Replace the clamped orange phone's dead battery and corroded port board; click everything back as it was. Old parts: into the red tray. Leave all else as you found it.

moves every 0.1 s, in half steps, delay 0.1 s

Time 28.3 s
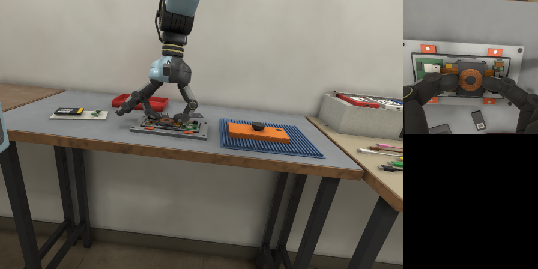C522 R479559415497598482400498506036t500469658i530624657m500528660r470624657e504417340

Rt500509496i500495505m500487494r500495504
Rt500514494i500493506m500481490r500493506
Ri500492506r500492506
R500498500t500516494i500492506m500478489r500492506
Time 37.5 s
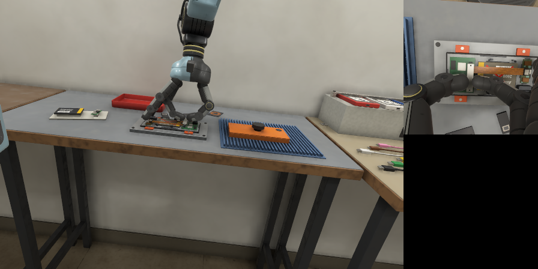C522 R492557415496596472400498506003t500485658i530607671m500512661r470611667e508423342

Ri500499500r500492505
hold
Rr500492505
Ri500497501r500492505
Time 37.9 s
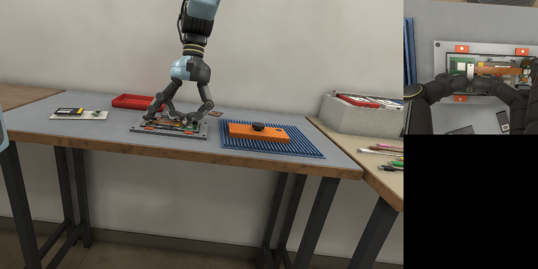C522 R492557415496596472400498506003t500485658i530603673m500512661r470608669e507423341

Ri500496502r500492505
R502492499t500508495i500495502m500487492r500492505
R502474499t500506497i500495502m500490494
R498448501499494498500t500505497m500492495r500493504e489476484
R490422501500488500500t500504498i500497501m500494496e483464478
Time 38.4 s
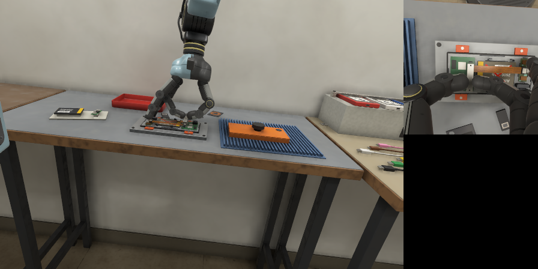C522 R492556415496596472400498507003t500485658i530598675m500512661r470604672e507421341

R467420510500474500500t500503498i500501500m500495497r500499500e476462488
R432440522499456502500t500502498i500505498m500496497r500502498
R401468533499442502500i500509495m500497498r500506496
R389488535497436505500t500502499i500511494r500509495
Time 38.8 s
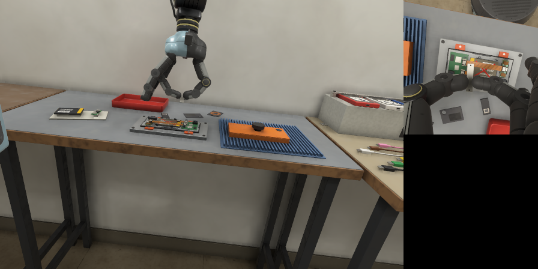C522 R486541417501596472401498489003t500485659i530598675m500511660r470599674e503415338

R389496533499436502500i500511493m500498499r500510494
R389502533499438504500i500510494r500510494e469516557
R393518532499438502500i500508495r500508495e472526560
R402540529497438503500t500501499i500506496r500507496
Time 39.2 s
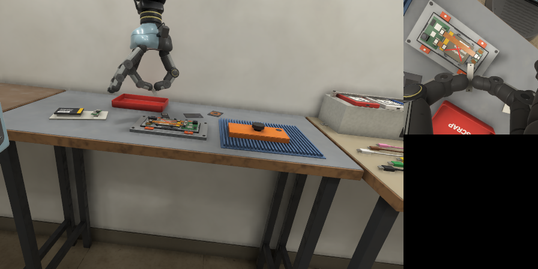C522 R467539423510596473412495452003t500485658i530609669m500511660r470608669e495415349

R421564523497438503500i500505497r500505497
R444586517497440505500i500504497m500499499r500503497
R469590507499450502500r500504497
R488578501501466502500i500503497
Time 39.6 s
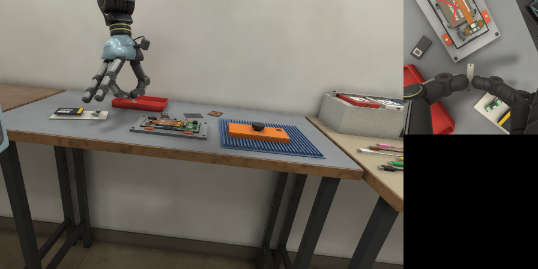C522 R449548428519595477441492420003t500485658i530617663m500511660r470618663e491424362

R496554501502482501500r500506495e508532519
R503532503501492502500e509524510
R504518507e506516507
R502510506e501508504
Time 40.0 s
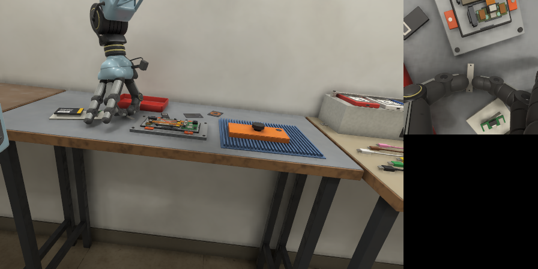C522 R447563429522596481460491409004t500485658i530616664m500512660r470619662e492432367

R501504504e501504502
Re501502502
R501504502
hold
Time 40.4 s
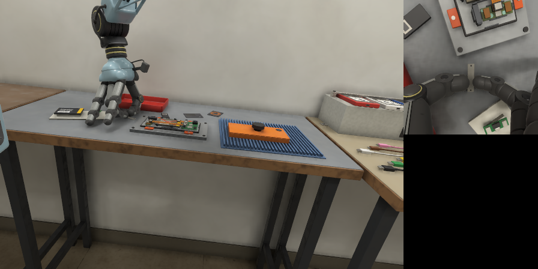C522 R447564430522596481460491409004t500486657i530616664m500513660r470620662e492433368

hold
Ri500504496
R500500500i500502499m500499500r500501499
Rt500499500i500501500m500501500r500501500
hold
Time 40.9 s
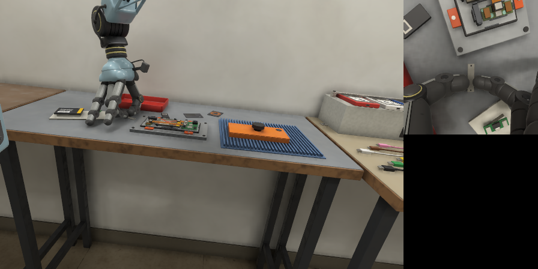C522 R447564430522596481460491409004t500486657i530616665m500513660r470620662e492433368

R502498501t500498500m500502500r500501500
R502492499m500502500
R506478498502498501500t500496500m500503500
R513466494506492505500t500497501i500505496r500502498
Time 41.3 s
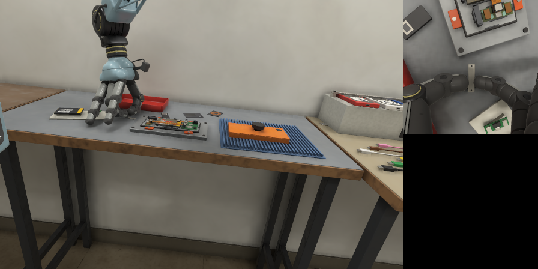C522 R447563430522596481460491409007t500484657i530616665m500515660r470620661e492432368

R542458486507486510500i500507494r500503497
R572460476508482514500t500498501i500506495r500504496
R599470468511478516500i500505495r500505496e551452397
R608486464511476517500i500504496e526436398
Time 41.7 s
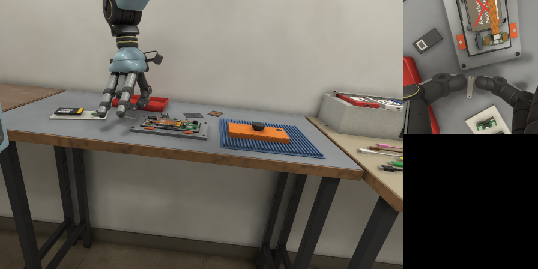C522 R457555427516598488470493405012t500482657i530621661m500517660r470620662e498426357

R613494464510474518500i500504496e510434407
R611498465510476518500i500503497e512450415
R601504468508478519500e534484423
R582512474506482515500
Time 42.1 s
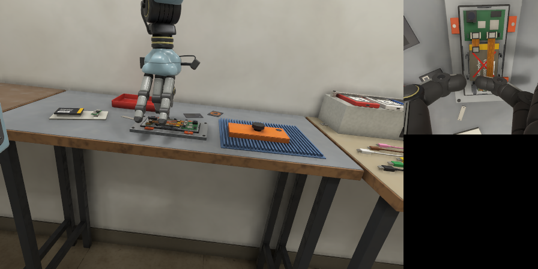C522 R476554421507600496486497401012t500481658i530620661m500517660r470624657e503415338

R550520485505490509500i500503497
R519524494501496504500i500503497
R500518500i500503497
R498512501i500503497
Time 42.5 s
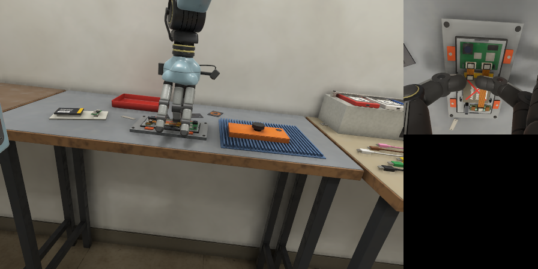C522 R487558418499600499495499400012t500481658i530618663m500517660r470624657e510418329

hold
hold
hold
Rt500503500i500509492m500497500
Rt500505500m500495500
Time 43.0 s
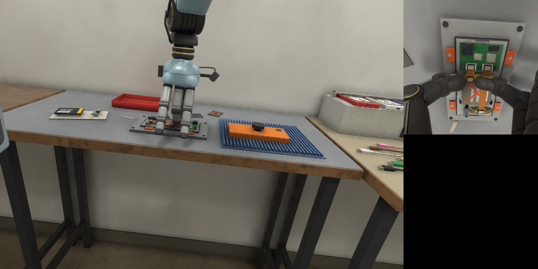C522 R487559418500600499494499400012t500481658i530616665m500516660r470624657e510418330

hold
Rt500504500m500495500
Rt500499500m500499500
Rt500502498i500503497m500494497r500498501
Rt500506496i500499500m500489493r500495504
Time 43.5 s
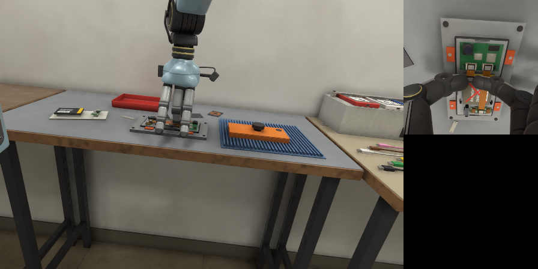C522 R487559418500600499494499400005t500484658i530620661m500512661r470624657e510418330

Rt500509494i500495504m500485490r500493506
Ri500494505m500485491r500492506
R500498500t500510495i500495504m500484491r500492506
R500496500i500497502r500492506
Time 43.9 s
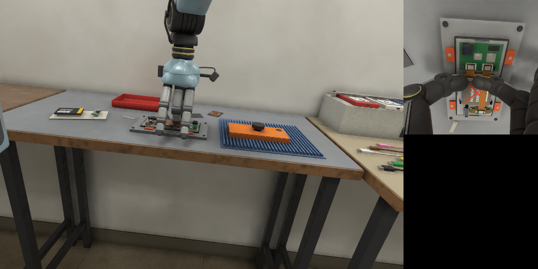C522 R487559418500600499494499400004t500484658i530613667m500512660r470618663e510418330

R500494500i500497502r500492505
Rt500510494m500484490r500492505
R500494500i500497502r500492505
R500492500r500492505
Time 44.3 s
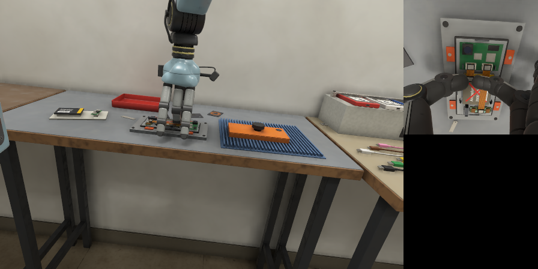C522 R487559418500600499494499400004t500485659i530609669m500512661r470608670e510418330

Rr500492505
R500496500
hold
hold
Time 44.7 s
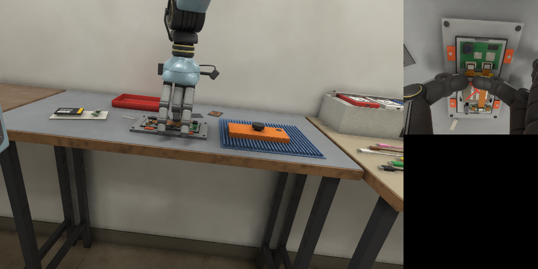C522 R487558418500600499494499400004t500485658i530607671m500512661r470599675e510418330

hold
R494486500t500508495i500499500m500486491
R483476499t500506496m500489493
R453476495500504500500t500504497i500498501m500492495
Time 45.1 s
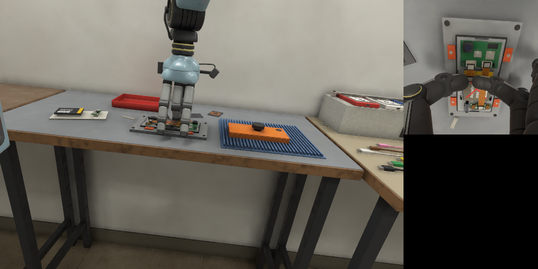C522 R487556418500600499494499400004t500485658i530606671m500512661r470598676e510417329

R419486493500510500500t500503497i500495502m500494496r500500499
R393494492500518500500t500503498i500496502m500495497r500502499
R385496492500526500500t500502499i500499500m500496498r500503498
R383500491498530501500i500503498m500497498r500506496
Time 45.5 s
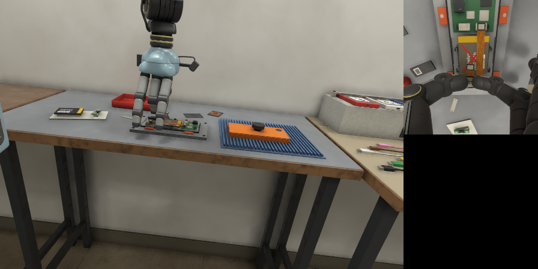C522 R470553416500600499485499401004t500484658i530601673m500512660r470599675e503411332

R385504490498532501500i500506496m500498499r500508495
R387516492498530501500t500502499i500508495r500510494e444486552
R399528490498528501500t500501499i500509495r500510494
R432540495i500508495r500509495
